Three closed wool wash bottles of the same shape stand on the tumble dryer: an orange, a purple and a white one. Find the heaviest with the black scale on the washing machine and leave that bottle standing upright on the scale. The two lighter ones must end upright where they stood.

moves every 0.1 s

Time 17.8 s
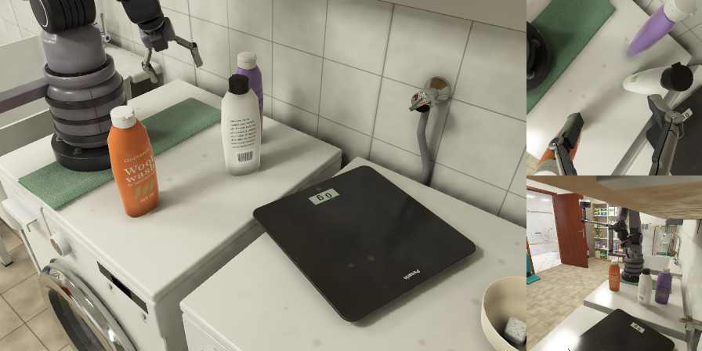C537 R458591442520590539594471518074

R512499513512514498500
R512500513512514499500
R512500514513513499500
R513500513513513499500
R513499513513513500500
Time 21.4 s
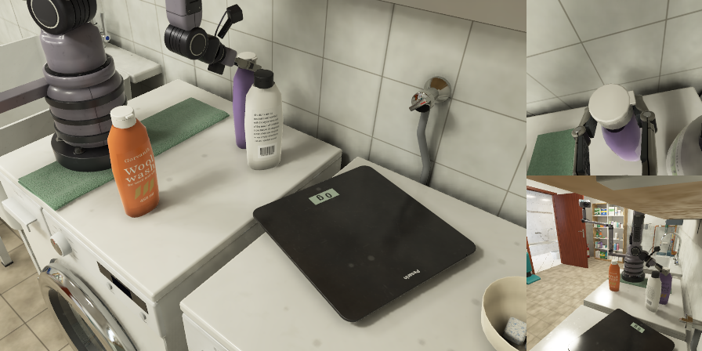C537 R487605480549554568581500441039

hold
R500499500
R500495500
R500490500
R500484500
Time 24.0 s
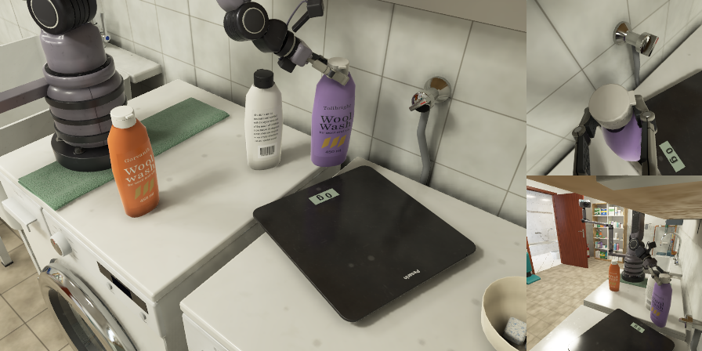C537 R531592441581554521524500403039

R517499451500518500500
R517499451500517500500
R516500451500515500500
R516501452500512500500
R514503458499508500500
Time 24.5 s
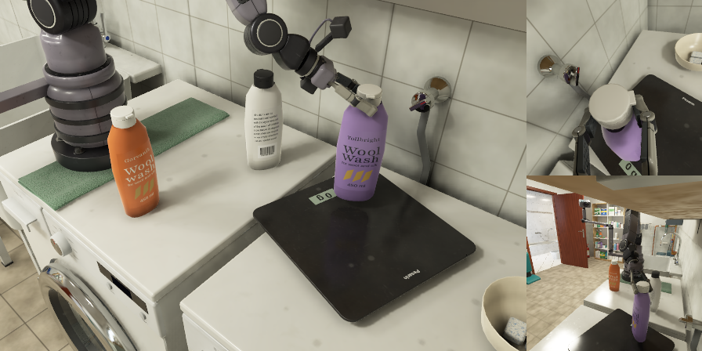C537 R541592415584554496495500400039

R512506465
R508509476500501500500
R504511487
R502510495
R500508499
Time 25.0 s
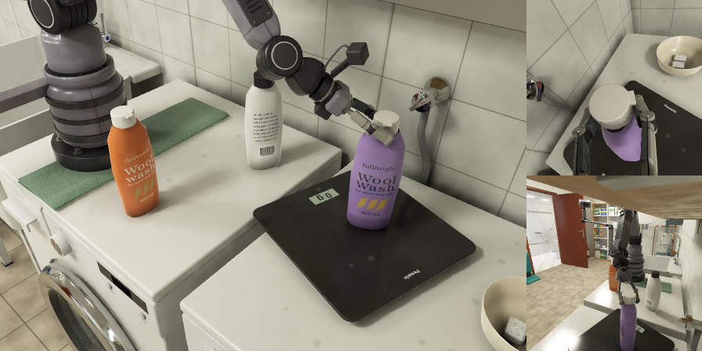C537 R545598403584554493492500400039

R500504500
hold
hold
hold
R500500500500500500521
hold
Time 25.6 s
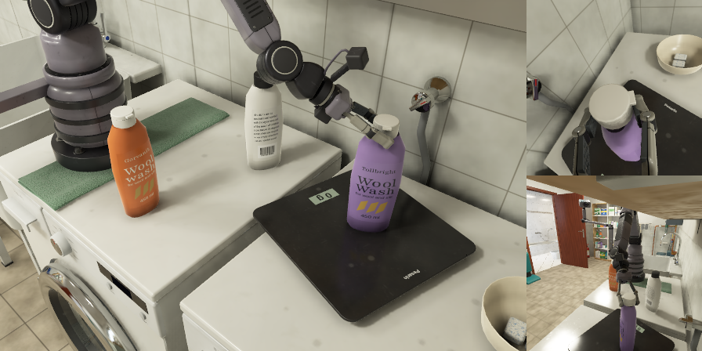C537 R545599403584554493492500400040

hold
hold
hold
hold
hold
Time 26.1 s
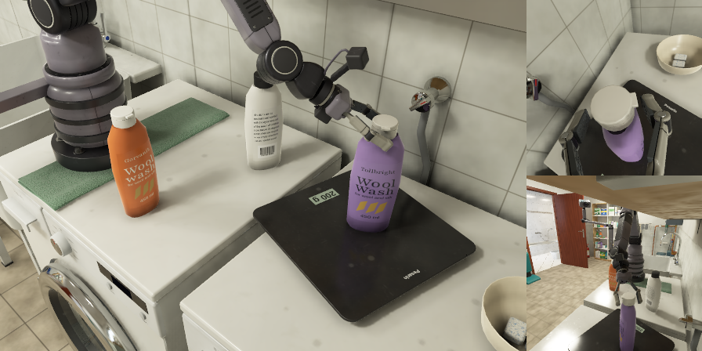C537 R545599403584554493492500400060

hold
hold
hold
R500500500500500500460
R500500500500500500460
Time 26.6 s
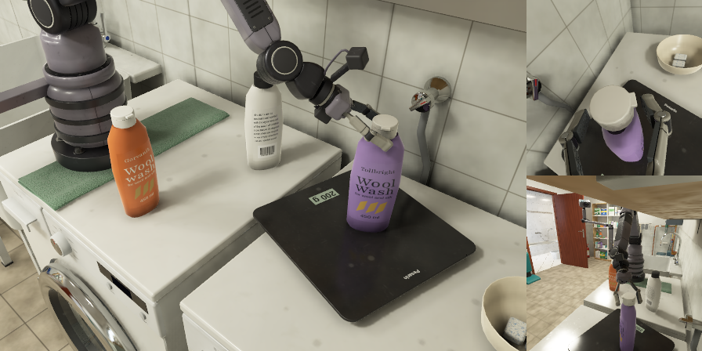C537 R545599403584554493492500400059

R500500500500500500460
R500500500500500500460
R500500500500500500460
R500500500500500500460
hold
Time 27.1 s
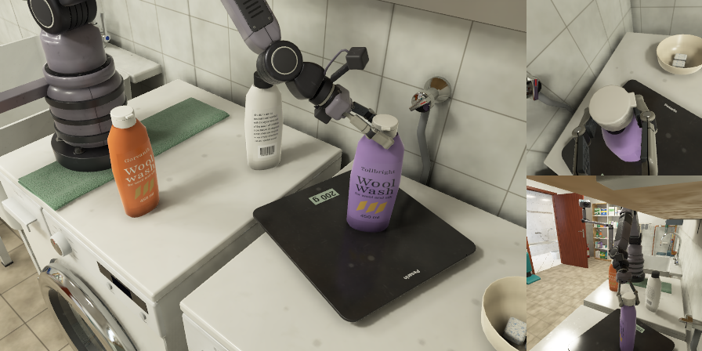C537 R545599403584554493492500400039

hold
hold
R500496500
R500491500
R500485500
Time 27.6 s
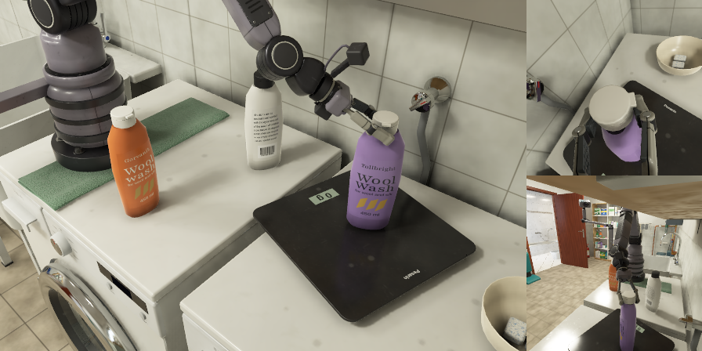C537 R545596403584555493492500400039

R500480500
R500483500
hold
R500498500
hold
hold
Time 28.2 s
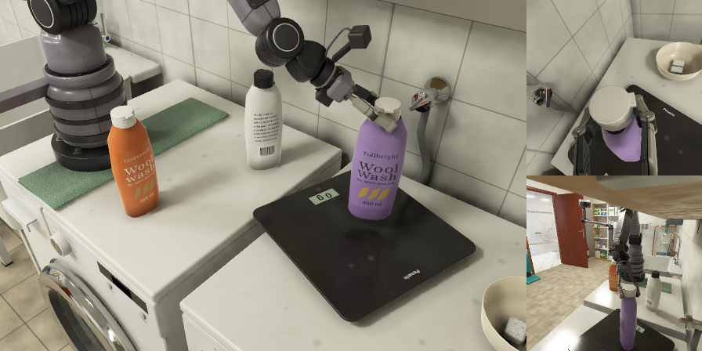C537 R545591403584554493492500400039

R498499505
R495499513
R492499525500498500500
R488499536500496500500
R485499544500492500500
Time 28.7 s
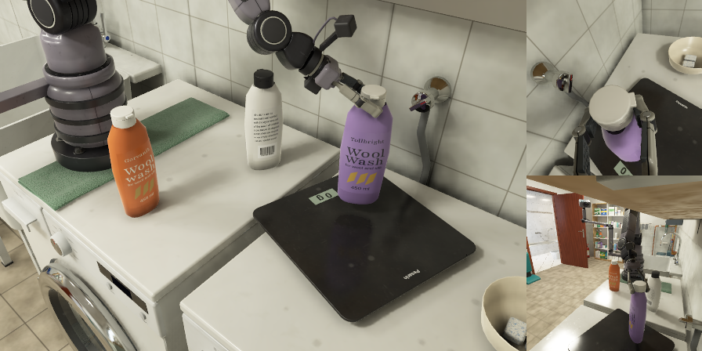C537 R540591416584554496496500400039

R484499548500487500500
R483500550500483500500
R483501550500481500500
R483501549500481500500
R484500549500480500500
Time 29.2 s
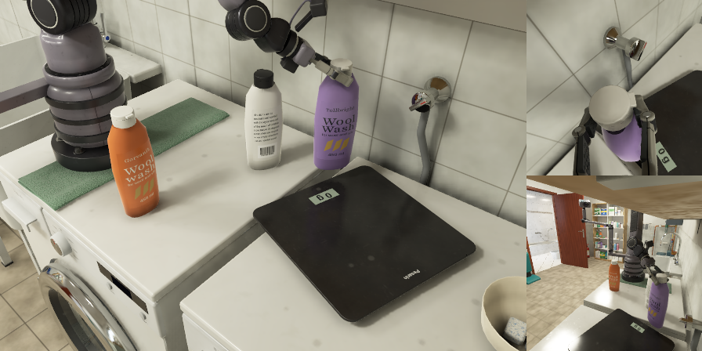C537 R531591443581554523528500404039

R484500549501480500500
R483501549501480500500
R482500548500481500500
R481500548500481500500
R477501545500480500500
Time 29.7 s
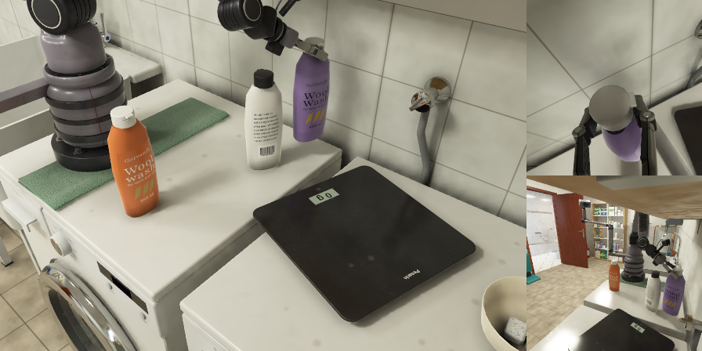C537 R520592469566554551561500421039

R472501541500481500500
R466501532500482500500
R460502522500482500500
R455503510500484500500
R452505500500487500500
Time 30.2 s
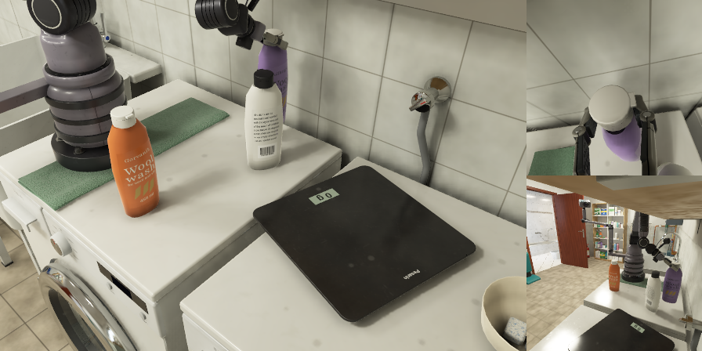C537 R498593482547555570583500445039

R459511496501491500500
R470517496501495500500
R482521498500498500500
R493522499
R498517499
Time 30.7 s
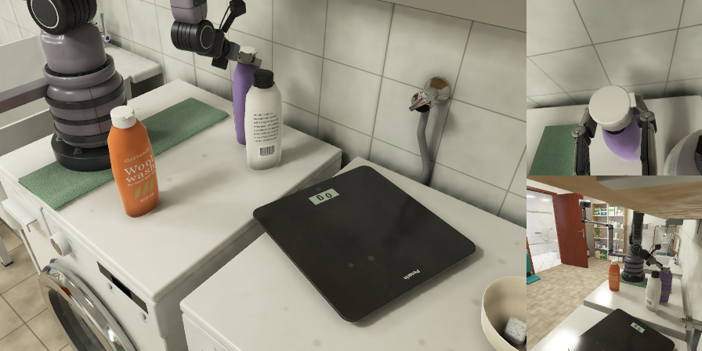C537 R487603480542554573587500450039

R500511499
R500506499
R500502500
R500501500
hold
R500501500500500500535
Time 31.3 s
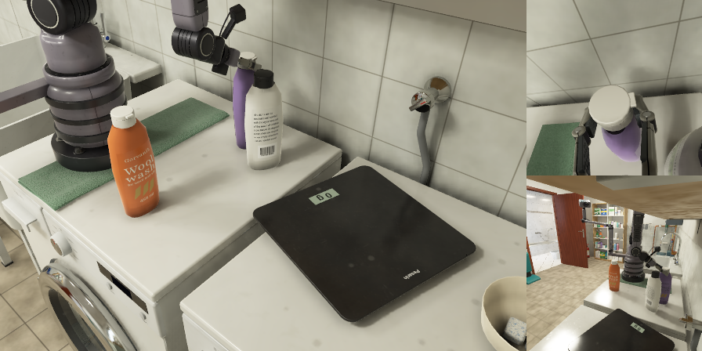C537 R487605480542554573587500450039

hold
hold
hold
hold
hold
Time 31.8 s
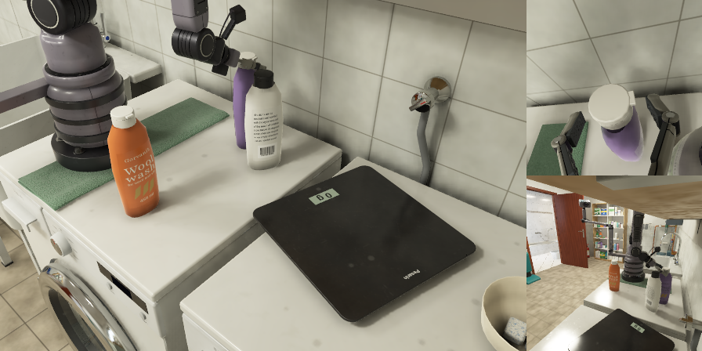C537 R487606480542554573587500450074

hold
hold
hold
R500493500
R500483500
R498471497499498501500
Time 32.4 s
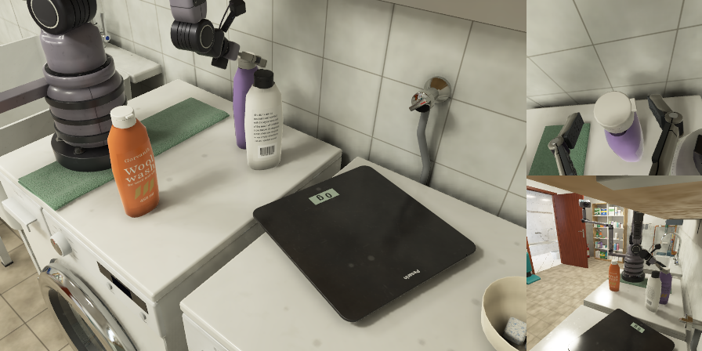C537 R486600480541554573587500451074

R496462494497496502500
R491467487494494505500
R487480479492494508500
R491493473489494510500
R499501470486494510500
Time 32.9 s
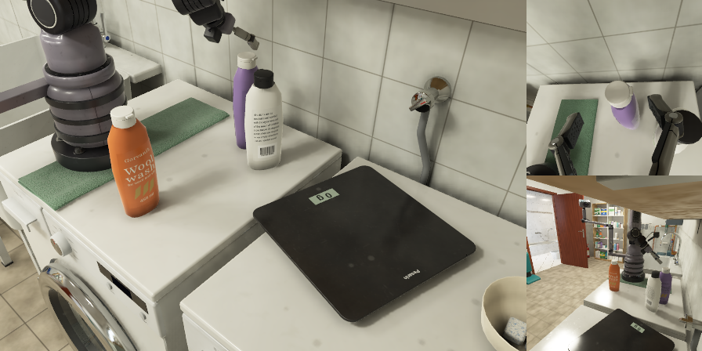C537 R483589469526570567591504460074

R507503471485493508500
R513503474484493506500
R517503477483493505500
R519503479484494504500
R519502482487496502500
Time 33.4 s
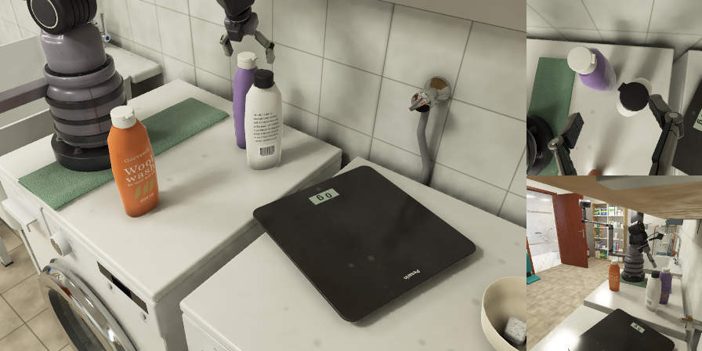C537 R491590456512589545595502470074

R516502484492499500500
R511501490
hold
hold
R501507503500500500488
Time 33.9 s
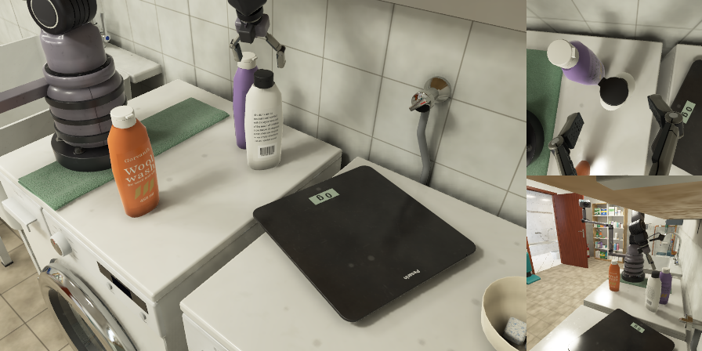C537 R495590452513591540595500470074

R504515506
R504519508
R504520508
R503517507
R502512505
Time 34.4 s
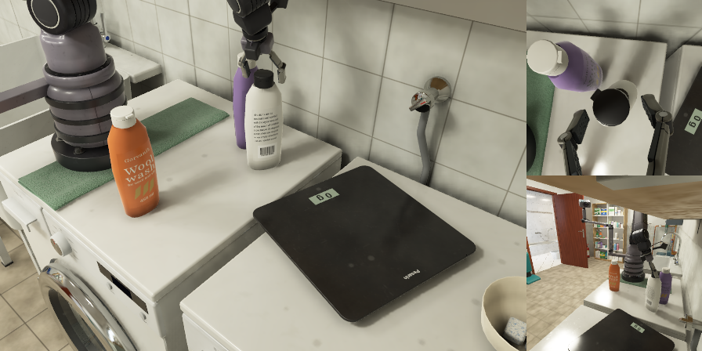C537 R497600456513591540595500470062

R501505502
hold
R500500500
hold
R500500500500500500460
R500500500500500500460
R500500500500500500460
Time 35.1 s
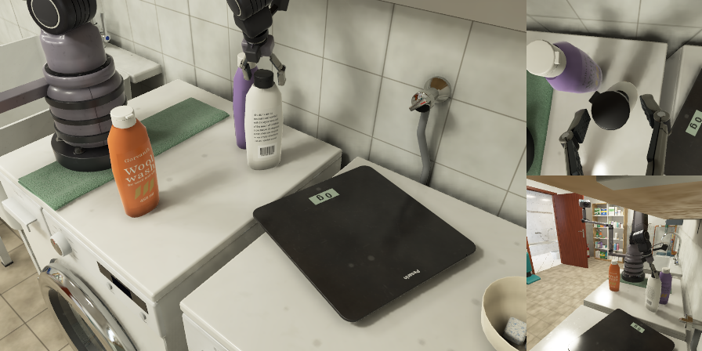C537 R497601457513591540595500470056

R500500500500500500460
R500500500500500500460
R500500500499500500460
hold
R500500500500500500500
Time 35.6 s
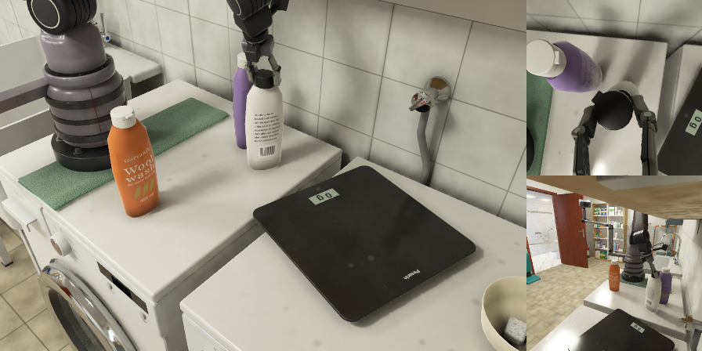C537 R497601457513591540595500470040

R500499500
R500495500
R500490500
R500483500
R500478500
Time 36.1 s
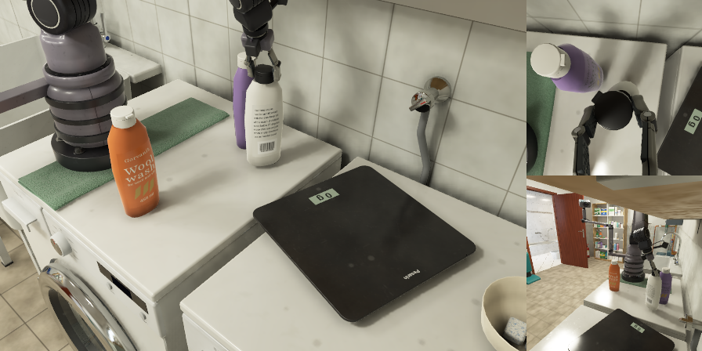C537 R497597457512591540595500470040

R501484499
hold
R500499500
hold
R500499499
R504495495
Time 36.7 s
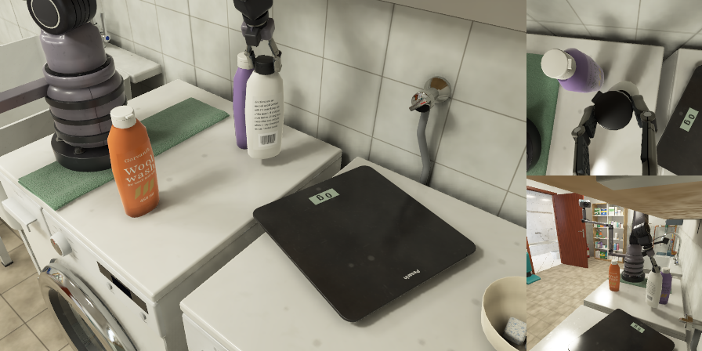C537 R497593457513591540595500470040

R510491488500501500500
R518490479500504500500
R524491472500508500500
R527494468500513499500
R528496466500517499500
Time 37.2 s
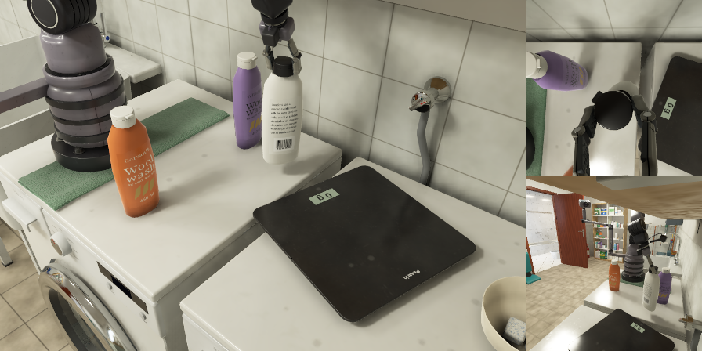C537 R508589445517591538591500459040

R528497466500519500500
R528498467500519500500
R528499467500518500500
R528499466499518500500
R528499466499519500500
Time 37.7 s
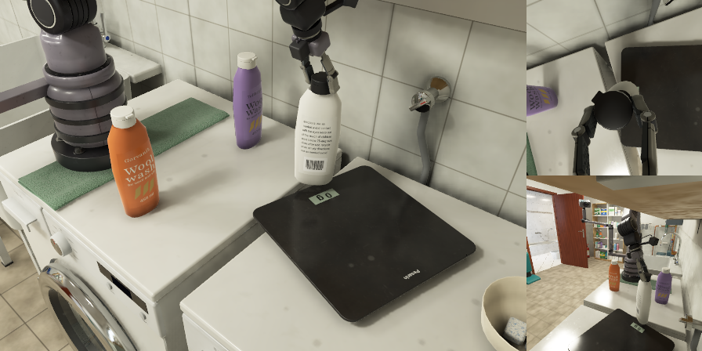C537 R524589426529591530571500429040

R528498467500519500500
R529499466500518500500
R530500465500517499500
R529502466500513499500
R525504470500508500500
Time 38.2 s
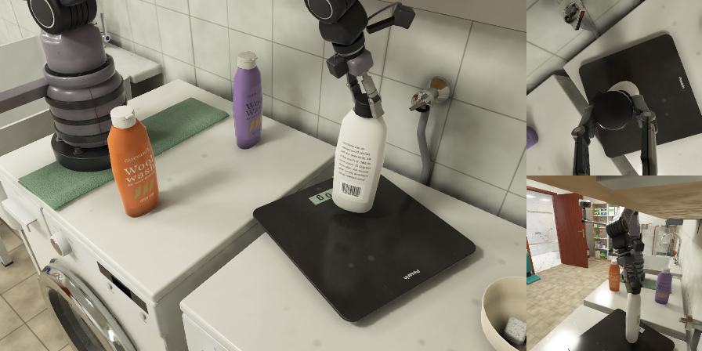C537 R541589408537591519545500411040

R517507479
R511509488
R505509494
R501507498
R500503500
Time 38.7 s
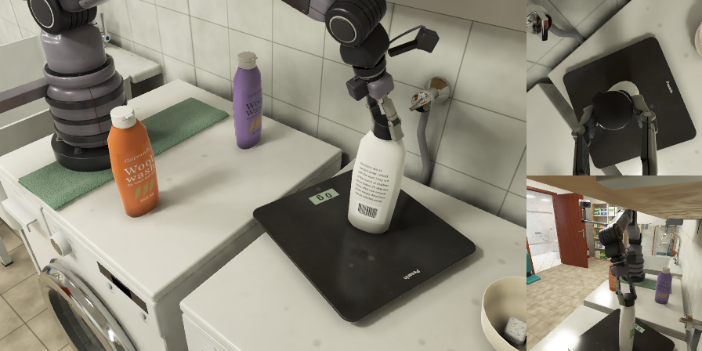C537 R546594402538591518542500409040

R500501500
hold
hold
R500502500500500500520
hold
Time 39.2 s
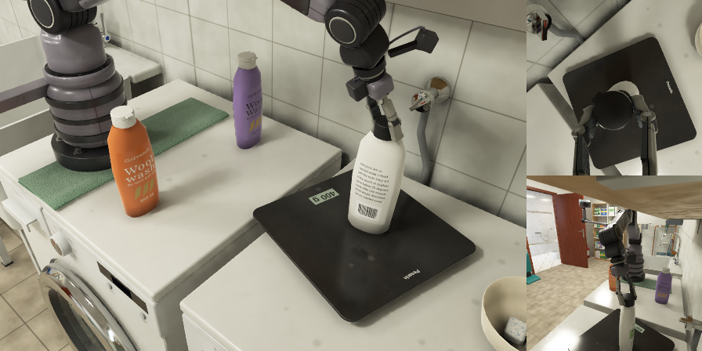C537 R546594402538591518543500409041

hold
hold
hold
hold
hold
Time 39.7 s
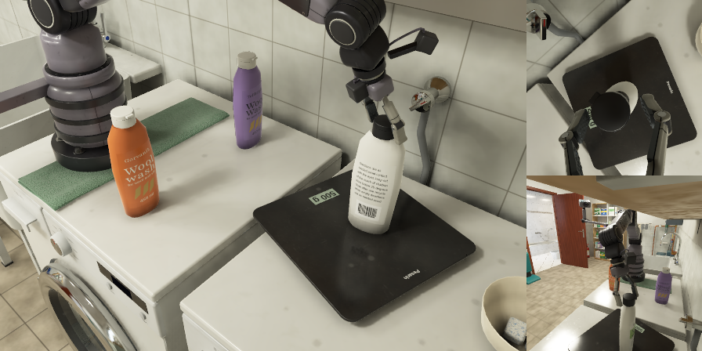C537 R546595402538591518543500409060

hold
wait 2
R499499500500500500532
R497493499
R494486498
R486478498
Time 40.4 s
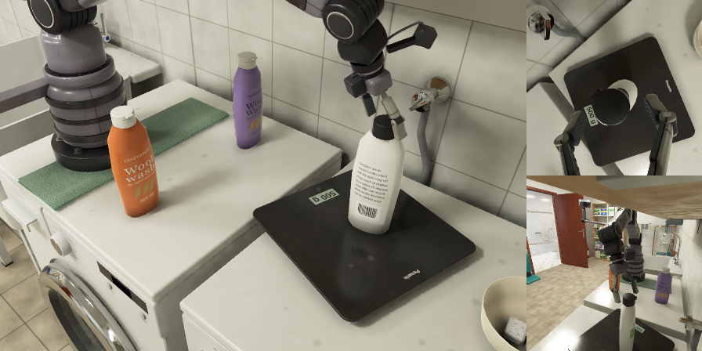C537 R545592401538591518543500409071

R478473501
R471474507
R465480512
R464487515
R468492516
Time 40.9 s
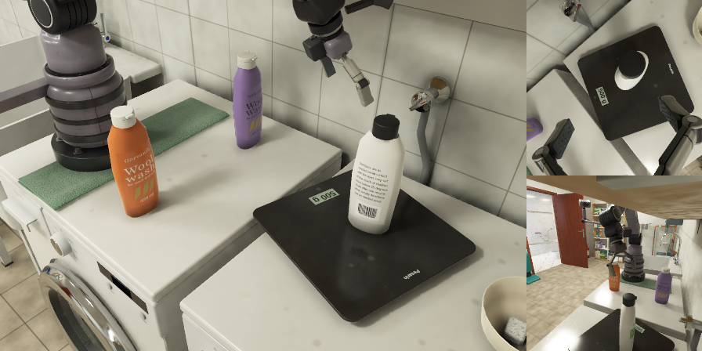C537 R528580405538591518542500409092

R476495513
R484497508
R492499504
hold
hold
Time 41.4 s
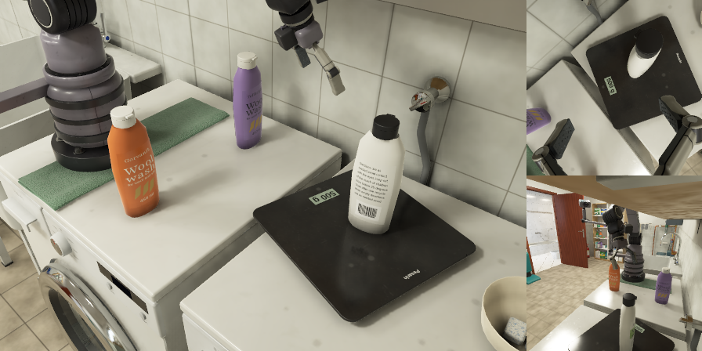C537 R521579409538591518542500409092

hold
hold
hold
hold
hold
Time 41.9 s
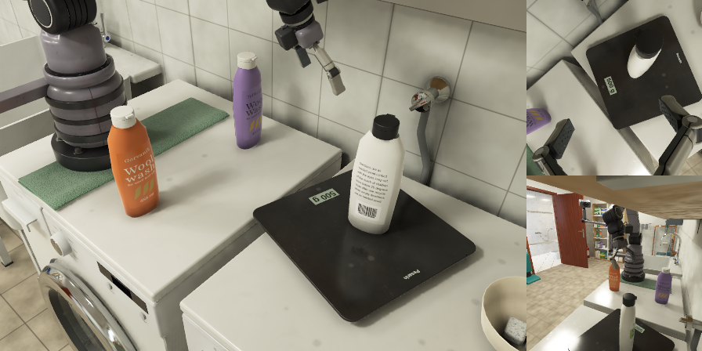C537 R521579409538591518542500409092

hold
hold
hold
hold
hold
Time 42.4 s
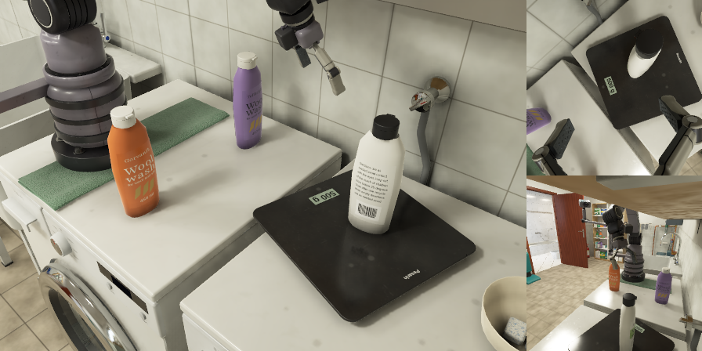C537 R521579409538591518542500409092

done
